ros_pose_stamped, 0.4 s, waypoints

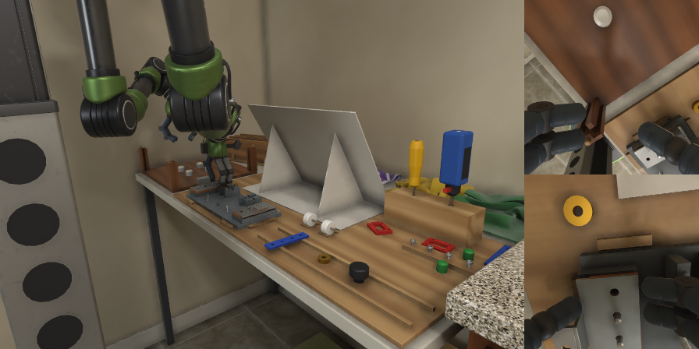R 361 259 42, -2 1 -100, 0 -100 -1, 46, tips 0 -32 129, 12 31 131, -12 32 131. L 326 423 159, 0 0 -100, 75 -66 0, 40, tips 0 29 129, 12 -28 131, -12 -28 131. Base. Camera -106 -692 366, 53 80 -28, 82 -57 -5
right_pose: {position: {x: 0.3612, y: 0.2589, z: 0.0418}, orientation: {x: -1.000, y: -0.001, z: 0.011, w: 0.007}}
right_gripper: {position: 0.0465}
right_thumb: {thumb_x: 0.0000, thumb_y: -0.0320, thumb_z: 0.1294}
right_index: {index_x: 0.0115, index_y: 0.0314, index_z: 0.1310}
right_middle: {middle_x: -0.0115, middle_y: 0.0318, middle_z: 0.1305}
left_pose: {position: {x: 0.3265, y: 0.4232, z: 0.1586}, orientation: {x: 0.911, y: 0.413, z: -0.002, w: 0.000}}
left_gripper: {position: 0.0399}
left_thumb: {thumb_x: 0.0000, thumb_y: 0.0291, thumb_z: 0.1291}
left_index: {index_x: 0.0115, index_y: -0.0280, index_z: 0.1308}
left_middle: {middle_x: -0.0115, middle_y: -0.0277, middle_z: 0.1308}
base: {forward: 0.0000, left: 0.0000, turn_left: 0.000}

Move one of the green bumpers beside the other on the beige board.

right_pose: {position: {x: 0.3601, y: 0.2583, z: 0.0839}, orientation: {x: -1.000, y: 0.000, z: 0.009, w: 0.011}}
right_gripper: {position: 0.0470}
right_thumb: {thumb_x: 0.0000, thumb_y: -0.0317, thumb_z: 0.1294}
right_index: {index_x: 0.0115, index_y: 0.0311, index_z: 0.1310}
right_middle: {middle_x: -0.0115, middle_y: 0.0318, middle_z: 0.1306}
left_gripper: {position: 0.0395}
left_thumb: {thumb_x: 0.0000, thumb_y: 0.0292, thumb_z: 0.1290}
left_index: {index_x: 0.0115, index_y: -0.0276, index_z: 0.1307}
left_middle: {middle_x: -0.0115, middle_y: -0.0273, middle_z: 0.1308}
base: {forward: -0.0008, left: -0.0004, turn_left: 0.000}
